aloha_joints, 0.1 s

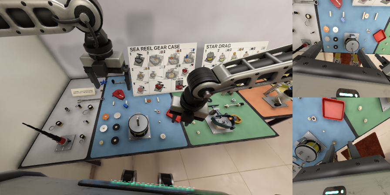R joints 108 36 -120 130 -91 67 -76, 309 -121 933, 0 -1 -100, -23 -97 1, 42. L joints 109 44 -98 116 -75 89 -109, 377 149 1052, 0 0 -100, 0 -100 0, 110. Torso joints 436. Base. Head 4 50. Camera 117 6 1305, 64 5 -77, 7 -100 0
[1.902, 0.774, -1.710, 2.033, -1.316, 1.548, -1.901, 1.00, 1.878, 0.633, -2.086, 2.272, -1.587, 1.168, -1.332, 0.38, 0.436, 0.000, 0.000, 0.000, 0.071, 0.874]

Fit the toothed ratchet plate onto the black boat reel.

[1.884, 0.899, -1.776, 2.040, -1.379, 1.521, -2.024, 1.00, 1.762, 0.510, -2.118, 2.232, -1.719, 1.109, -1.148, 0.38, 0.436, 0.000, 0.000, 0.000, 0.070, 0.874]
